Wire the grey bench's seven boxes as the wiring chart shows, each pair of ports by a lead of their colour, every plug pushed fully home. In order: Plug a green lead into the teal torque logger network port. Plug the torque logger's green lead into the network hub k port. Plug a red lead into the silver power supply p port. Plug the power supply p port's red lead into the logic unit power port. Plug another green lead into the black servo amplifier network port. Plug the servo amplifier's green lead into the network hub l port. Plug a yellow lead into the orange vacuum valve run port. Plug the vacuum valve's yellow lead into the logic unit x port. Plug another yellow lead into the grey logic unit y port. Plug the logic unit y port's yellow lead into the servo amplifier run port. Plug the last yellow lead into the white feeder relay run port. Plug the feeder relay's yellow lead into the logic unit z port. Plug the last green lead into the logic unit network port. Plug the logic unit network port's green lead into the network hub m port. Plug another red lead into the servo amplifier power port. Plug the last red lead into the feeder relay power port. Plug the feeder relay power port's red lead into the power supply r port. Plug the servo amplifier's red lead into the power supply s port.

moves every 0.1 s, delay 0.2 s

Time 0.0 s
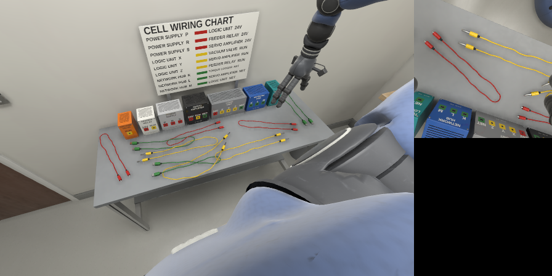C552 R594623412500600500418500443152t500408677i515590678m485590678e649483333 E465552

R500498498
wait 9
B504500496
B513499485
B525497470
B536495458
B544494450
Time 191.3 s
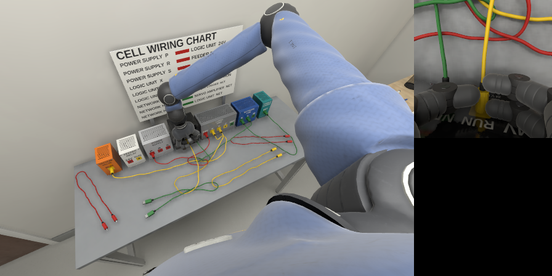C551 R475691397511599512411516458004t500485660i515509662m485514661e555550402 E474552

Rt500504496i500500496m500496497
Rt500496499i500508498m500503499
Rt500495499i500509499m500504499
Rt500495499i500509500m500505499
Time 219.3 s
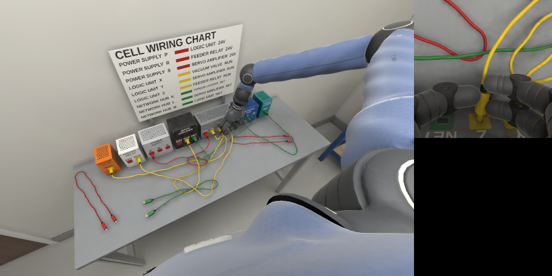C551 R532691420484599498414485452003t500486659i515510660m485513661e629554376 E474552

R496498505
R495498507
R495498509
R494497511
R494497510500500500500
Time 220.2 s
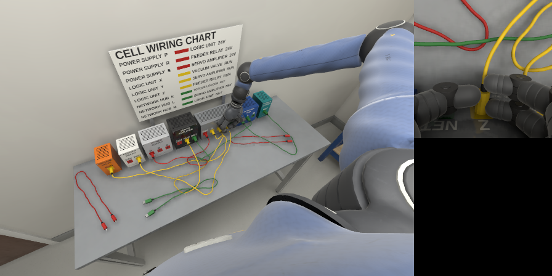C551 R530691423484599497414485451003t500486659i515510660m485513661e626554379 E474552

R499498502
R500498499i500484490m500481489
R501498499t500514490i500490493m500486492
Rt500503496i500500497m500496496
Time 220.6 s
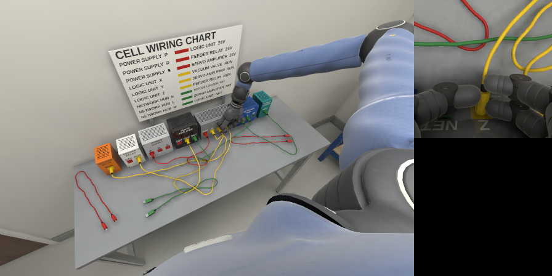C551 R530691423484599497414485451003t500486659i515510660m485514661e626554378 E474552

R500498499t500495499i500507499m500504498
Rt500494500i500508500m500505499
Rt500494501i500508501
Rt500497500i500503500
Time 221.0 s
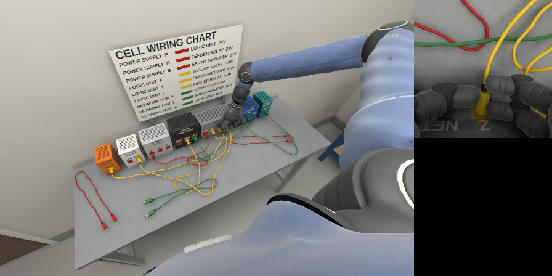C551 R531691423484599497414485451006t500485658i515512659m485515660e627554377 E474552

Rt500499500i500501500
R499498498t500501500i500499500
R500495497
R500491496m500499500
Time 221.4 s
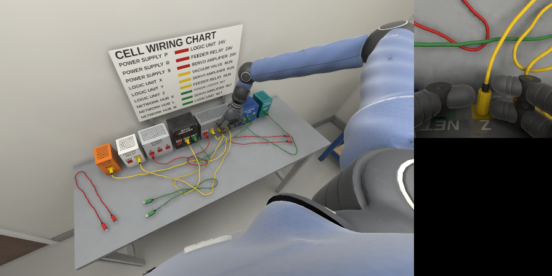C551 R531691423484599497414485452017t500480659i515519660m485519660e627554377 E474552

R496486492500499500500
R491483486500498499500
R479483476500495499500e491494506
R468485467500493499500t500496500i500504500m500504500e485494510
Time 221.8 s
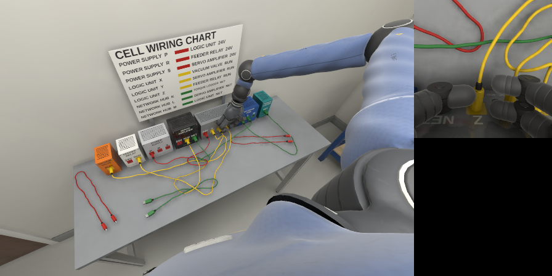C551 R529687420484599497414485451015t500481659i515518660m485518660e628553377 E474552

R463487463500492498500e477496515
R463489463501490498500i500503500e477499514
R463490464501488498500e472499516
R464494463500487498500e469499517
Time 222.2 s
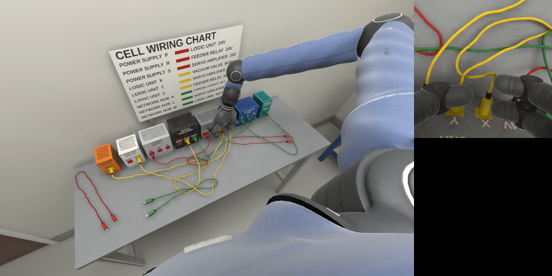C551 R516681407486599497420487441021t500477659i515521660m485521660e622550381 E474552

R463497462500485499500e466500517
R462497462500483499500
R463498462500483498500
R463499462501483498500
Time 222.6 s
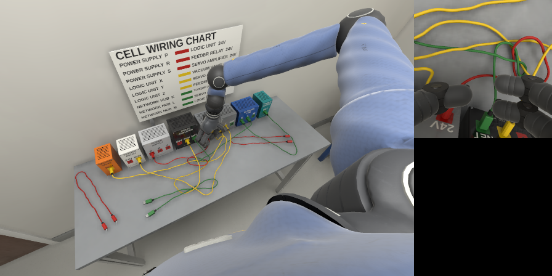C551 R499680391490599495434490425022t500477659i515521660m485522660e608550388 E474552

R462498462501483499500e455502515
R463498462501483499500e452499514
R463498462501483499500e449500512
R463498462501483499500e449503510
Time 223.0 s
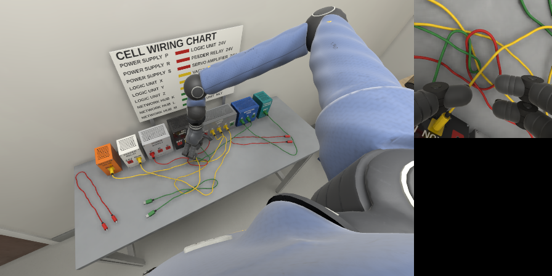C551 R483680374494600495456492410022t500477659i515521660m485522660e588551396 E474552

R463499463501483499500e446504507
R463499462501483499500e444503505
R462498462501484500500e444502502
R463500462501484500500e444505499
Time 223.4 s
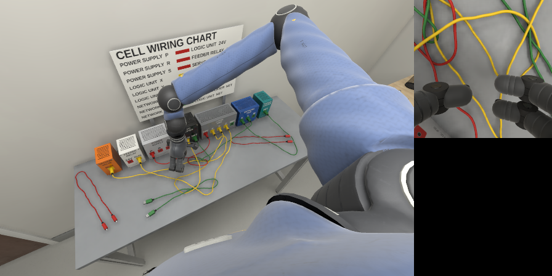C551 R466680358497600495481495402022t500477659i515521660m485522660e562552401 E474552

R464499463501484500500e444504496
R465500463501484500500e444504493
R466502465502487500500
R467505466502490500500
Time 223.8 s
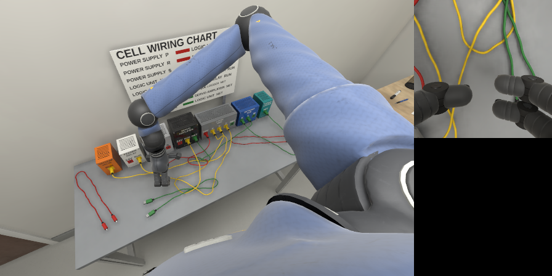C551 R450680342498600497506497400022t500477659i515521660m485522660e536552401 E474552

R469507468501492500500
R471507471501493500500
R476506476501495500500e464505488
R482504481501497500500e474503491
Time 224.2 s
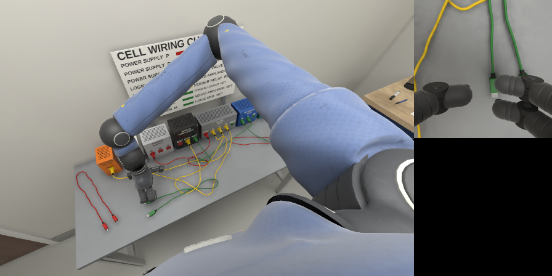C551 R436683328499600498522499402022t500477659i515521660m485522660e512556397 E474552

R491501489501498501500
R497500496
R500500499500500500500
hold
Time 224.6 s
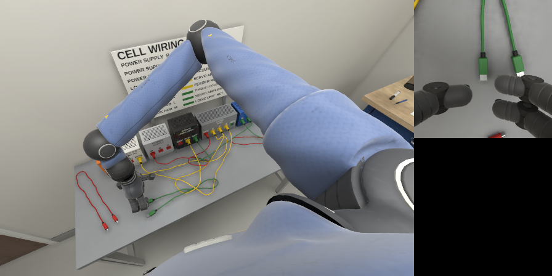C551 R430685322499600500526500404022t500477659i515521660m485522660e499558392 E474552

R500500499
R503507500499498500500
R507516502499495500500
R511524503498493500500
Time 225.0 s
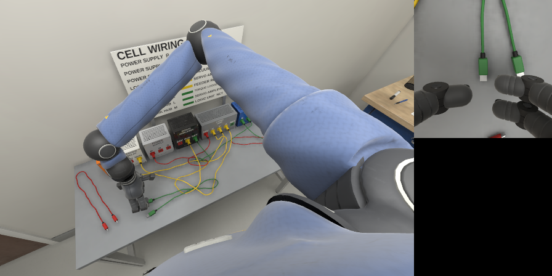C551 R430686322499600499527500404022t500477659i515521660m485522660e499558392 E474552

R512528503498492499500
R509525502499494499500
R503519500499497500500
R500513499
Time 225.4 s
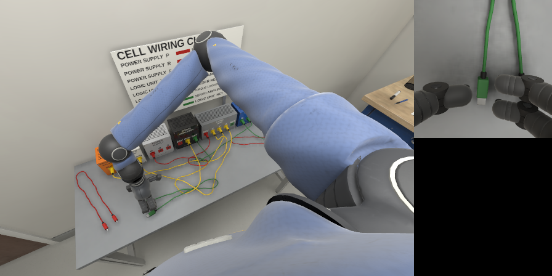C551 R435697323501600497537497407022t500477659i515521660m485522660e504565393 E474552

R500510499e502506500
R500508499
R500506499
hold
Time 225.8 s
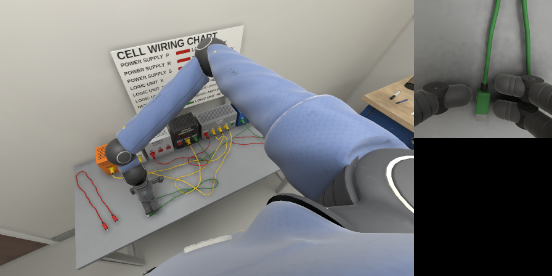C551 R435703324501600496538496408022t500477659i515521660m485521660e505570393 E474552

hold
Rm500501501
hold
hold
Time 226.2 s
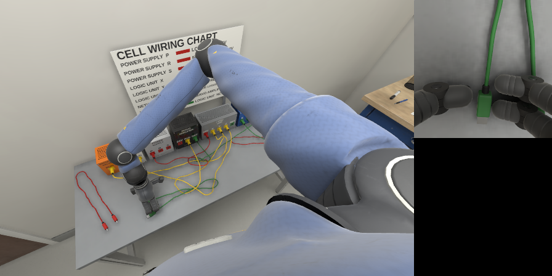C551 R435704324501600496538496408022t500477657i515521660m485521660e505570393 E474552

hold
Rt500500502
Rt500502502i500497500m500497500
Rt500504501i500495500m500495500
Rt500504501m500495500
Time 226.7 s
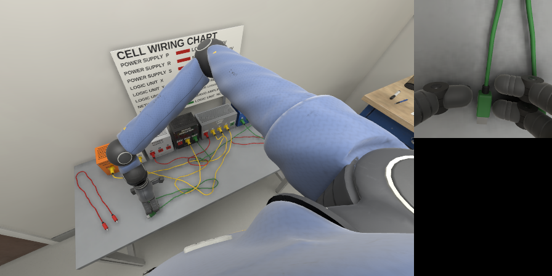C551 R435704324500600497538497408022t500477658i515521660m485522660e505570393 E474552

Rt500503501i500495500m500495500
Rt500502501i500495500m500495500
Rt500502501i500495500m500495500
Rt500497501i500495500m500501500
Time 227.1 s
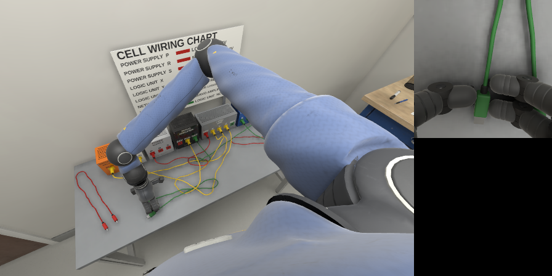C551 R435704324500600497538497408012t500482658i515516660m485516660e505570393 E474552

R500502498i500495500m500501500
Ri500495500
Ri500495500
Rt500504500i500498499m500497499
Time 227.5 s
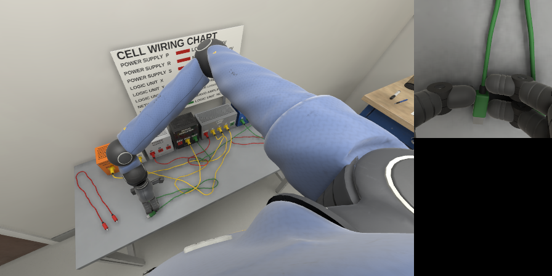C551 R435704324501600496538496408010t500481657i515511660m485515660e505571393 E474552

Rt500509497i500495497m500493497
Rt500512495i500492495m500490495
Rt500511495i500491495m500490495
hold
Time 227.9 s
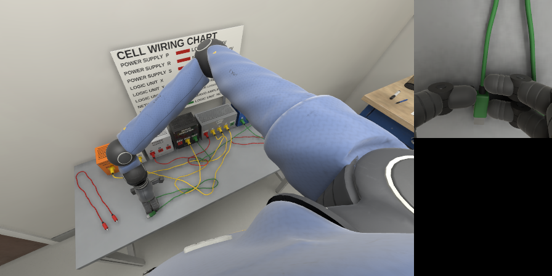C551 R435704324501600496538496408007t500482657i515510660m485514660e505571393 E474552

hold
R500500498t500511495
R500498498
R500494498
R500486498t500510496i500491496
R499480499t500507497i500493497m500492497
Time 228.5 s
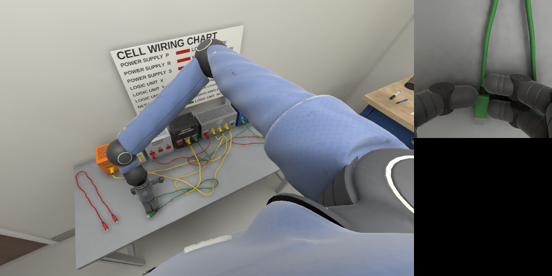C551 R435704324501600496538496408007t500483657i515510659m485514660e505570393 E474552

R499477499
R500476499t500508496
R500484499
hold
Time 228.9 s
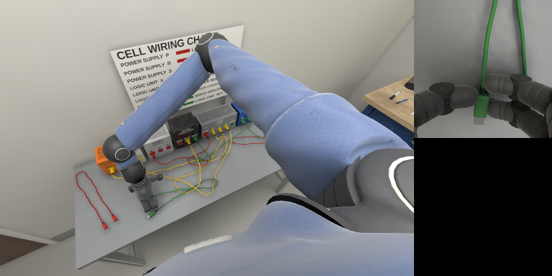C551 R435696324500600496538496408007t500483658i515510660m485514660e506565394 E474552

R499499499
Ri500492496
hold
hold
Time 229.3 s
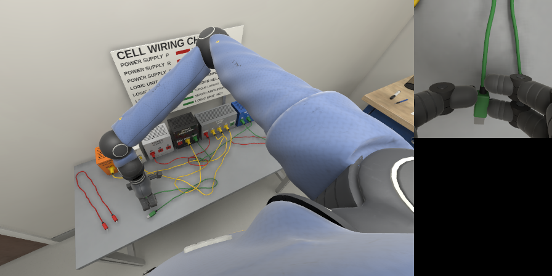C551 R435692324501600496538496408007t500483658i515510660m485514660e506563394 E474552

hold
R509495506500502500500t500510495i500491495m500490495e512494504
R519490515500504500500t500513494i500489494m500488494
R528486522500506500500t500513493i500488493
R534484526499508500500m500487494
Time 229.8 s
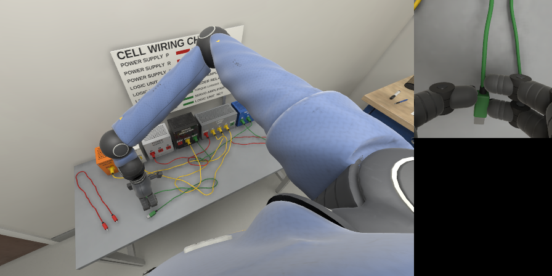C551 R437692325501600496537496407007t500483658i515510660m485514660e508562395 E474552

R536484529499509499500t500513493e555486512
R537486530499510499500e555483509
R537490530500513499500t500515491i500487492m500486492
R538493531500515499500t500514492i500488493m500487493
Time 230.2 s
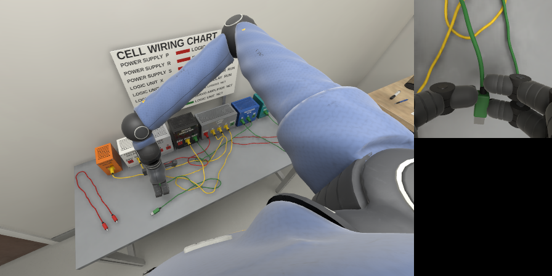C551 R451685337500600495526495404006t500483658i515510660m485514660e528556400 E474552

R539496532499517499500
R539498531499518500500
R539499531500518500500e561495495
R539499531500518499500
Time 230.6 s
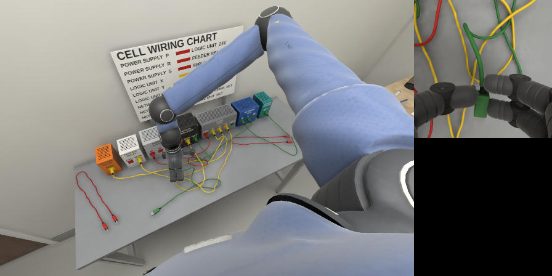C551 R468683351499600494504494400006t500483658i515509660m485514660e555552402 E474552

R538498531500518499500
R538499531500518500500
R539499532499519500500e556498484
R540499532499519500500e553495483
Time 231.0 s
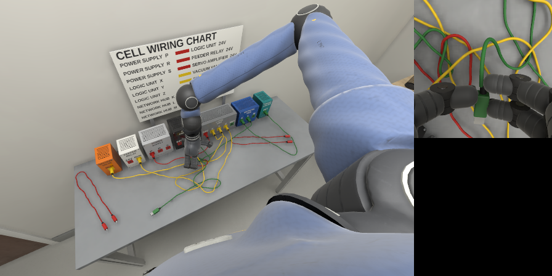C551 R486682365498600494475493403006t500483658i515509660m485514660e581550398 E474552

R539499532500518500500
R539499531500518500500t500515491i500487492m500486492
R538498532500518500500t500517490i500485491m500484491
R538499531500518499500t500519488i500484490m500483490e539498480
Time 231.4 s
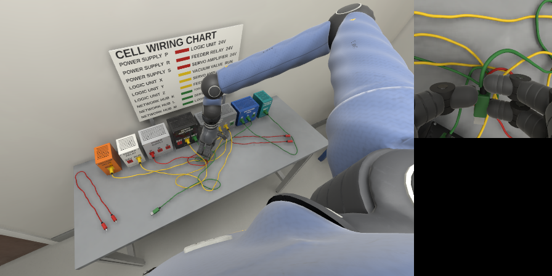C551 R504681380495600493449491414006t500483658i515510660m485514660e604548390 E474552

R538499531500517499500e534498481
R537500531501516500500e532500481
R538504530501514500500e529503482
R537506529500511500500e525503482
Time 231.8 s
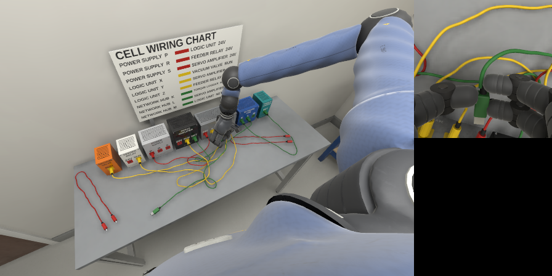C551 R521682394493600494427491432006t500484658i515509660m485514660e622548381 E474552

R536507528500509500500t500517489i500485491m500483491e520505486
R533507528500508500500t500514492i500488493m500486493e515503489
R522511525501506500500t500513493m500487494
R510514522501503500500
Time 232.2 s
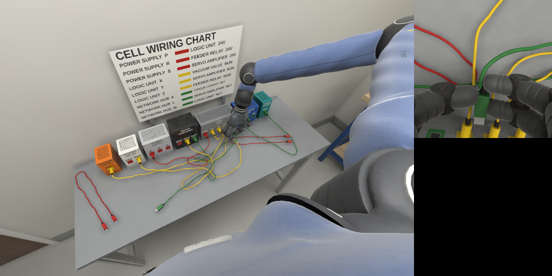C551 R538685408491600495416490446006t500484658i515509660m485514660e633550374 E474552

R501513515t500514492i500487493m500486493
R496509510
R496504504
R499500500i500488493m500487493
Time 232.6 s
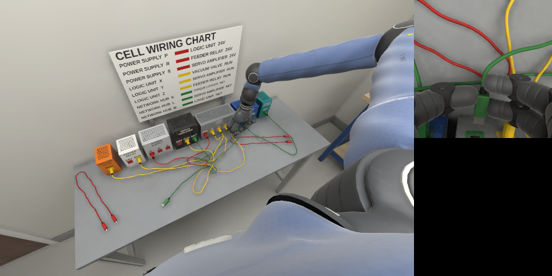C551 R544692418491599495413490452006t500484658i515509660m485514661e632552374 E474552

hold
hold
R498498502501500500500
R496497505
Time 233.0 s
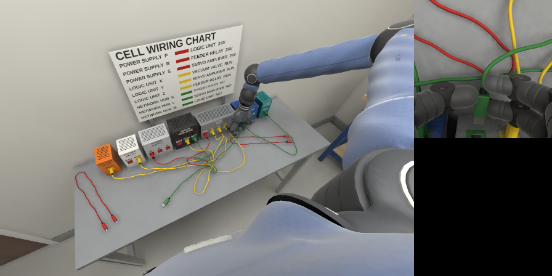C551 R544693419491599496413490451006t500484658i515509660m485514661e631553374 E474552

R496497506501500500500
R496497506502500500500
R497498505
R497498504t500515492i500487493m500486493
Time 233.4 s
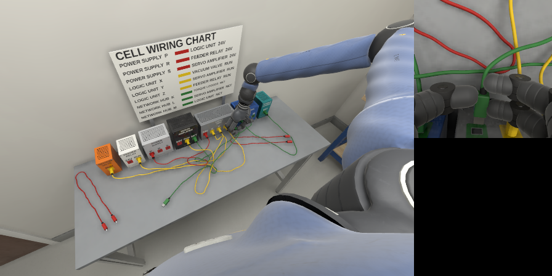C551 R542693422491600497413490451006t500484658i515509660m485514661e630553375 E474552

R496500504t500517490i500486491m500485491
R496501504t500518489i500484491m500483491
R497502504500501498500t500519488i500483490m500483490
R497502504501501496500
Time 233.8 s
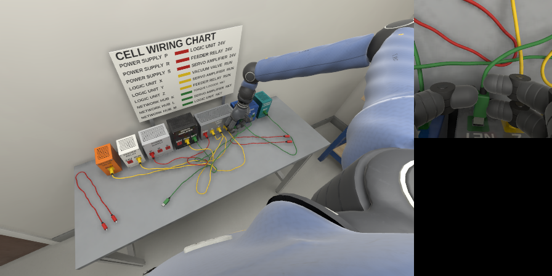C551 R541692424490600498413491451006t500483658i515509661m485514660e629553376 E474552

R497502505502501496500
R496502506
R496503506501500497500
hold
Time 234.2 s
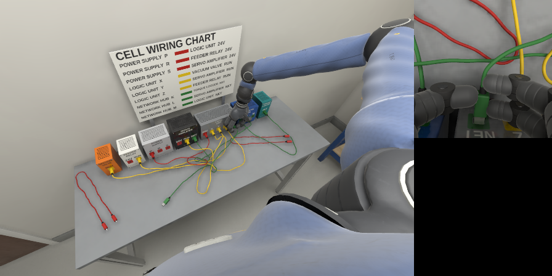C551 R541692425492600499413493451005t500484658i515509660m485514660e628553378 E474552

hold
R498502502
R499501498
R501500495e496498503
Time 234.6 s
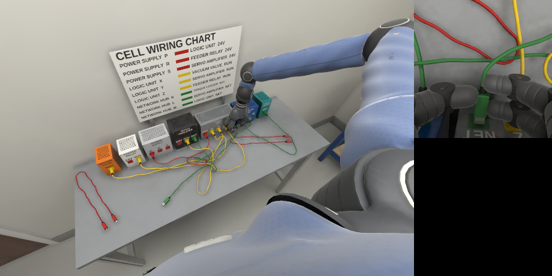C551 R541692426493600499413493451005t500484658i515509660m485514660e627553379 E474552

R502499492
R503499489
R504499488
R503498492
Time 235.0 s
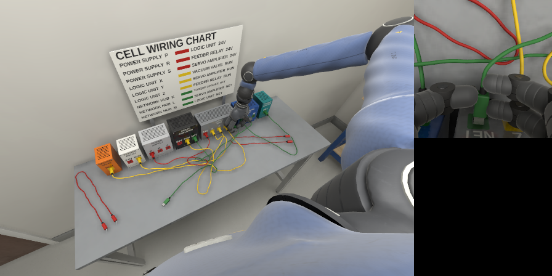C551 R542691423494600499413494451005t500484658i515509660m485514660e629551376 E474552

Rt500516490i500486491m500485492
Rt500514492i500488493m500487494
hold
hold
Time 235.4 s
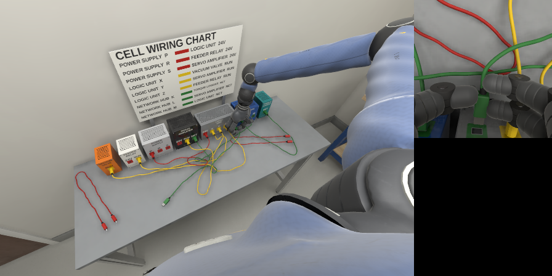C551 R543692420495600500413495451005t500484658i515509660m485514660e630551376 E474552

hold
hold
hold
R497499504500500501500
R495500508
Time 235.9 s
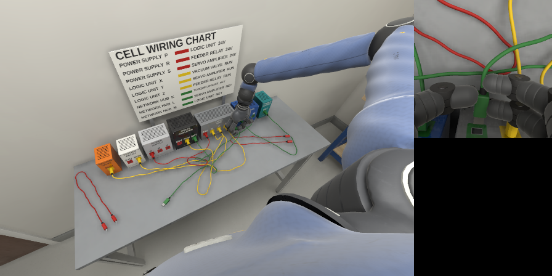C551 R543692420495600499413495451006t500483658i515509661m485514661e630551376 E474552

R496500507
R497499504t500515491m500486492
R497501504501501500500t500517490i500486491m500485492
R497502504t500519489i500484490m500483491
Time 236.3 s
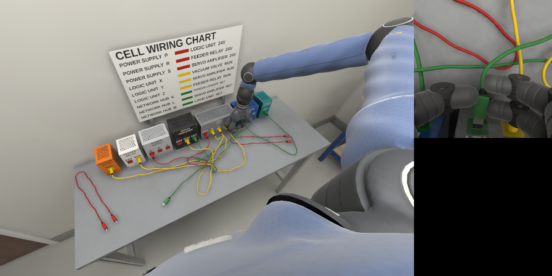C551 R542692423494600499413494451006t500483658i515509661m485514661e629552377 E474552

R497502503501501498500t500519488
R497502504501500497500
R496503505501500496500
R495504506502501496500
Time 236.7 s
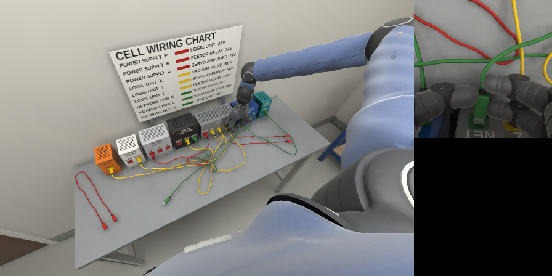C551 R541692425494600500413494451005t500483658i515509661m485513660e628552378 E474552

hold
hold
R498503503
R499502499
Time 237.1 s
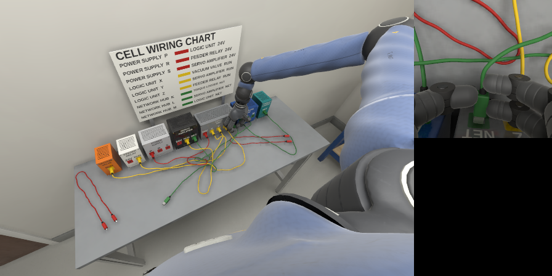C551 R541692426495600502413497451005t500483658i515509661m485513660e626552379 E474552

R500501495
R502501492
R503500489e500498500
R504499488
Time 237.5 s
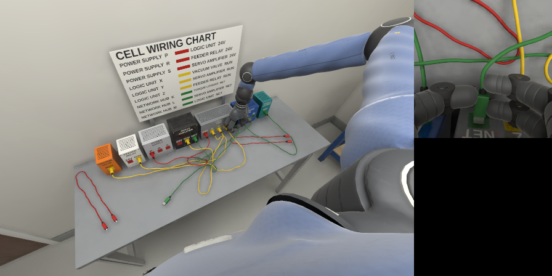C551 R541691424495600502412497452005t500483658i515509661m485513660e628552377 E474552

R503499492
Rt500517491i500486492m500485492
Rt500514492i500488493m500487493
hold
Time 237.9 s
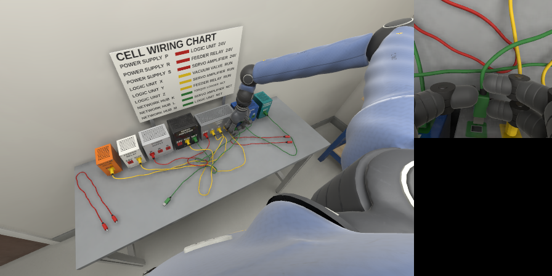C551 R543693421497600502412498452005t500484658i515509661m485514661e629552376 E474552

hold
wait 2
R500498498
hold
hold
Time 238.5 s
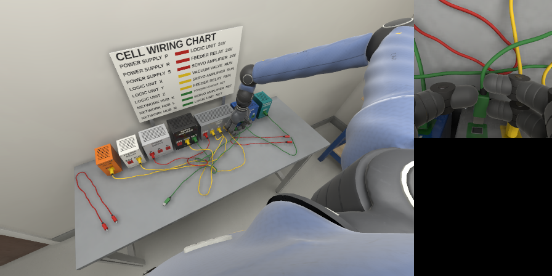C551 R543693421497600502412499452005t500484658i515509661m485514661e629552376 E474552

hold
R499499501499499503500
R498501504498499506500
R498501505498500507500t500515491i500487492m500486492
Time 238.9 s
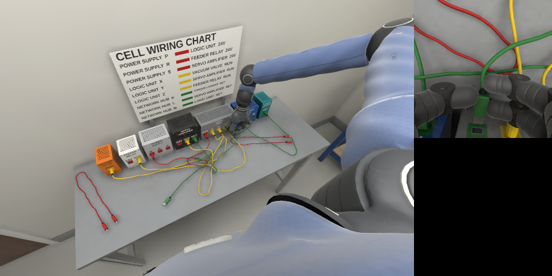C551 R543692420497600502413498452005t500484658i515509661m485514661e629552376 E474552

R497501504499500507500
R497499504t500517490i500485491m500484492
R497498505t500519489i500484490m500483491
R496500504t500520487i500483489m500482490
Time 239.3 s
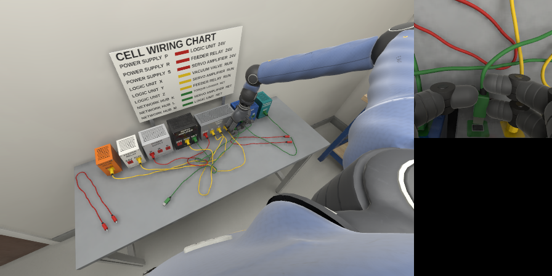C551 R542694423487599499414489451005t500484658i515509661m485514661e632553374 E474552

R496501503
R496501503500500498500
R496501504501500497500
R495501505502500497500
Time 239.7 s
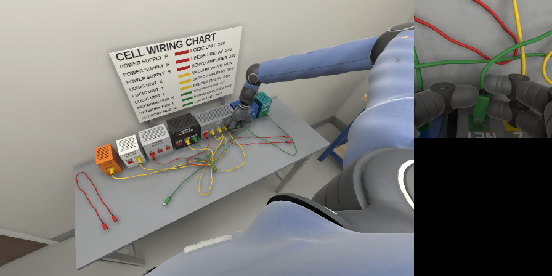C551 R541693424487599499414488451005t500484659i515509661m485513661e632554374 E474552

R495501506502500497500
R495501507501501497500
hold
hold
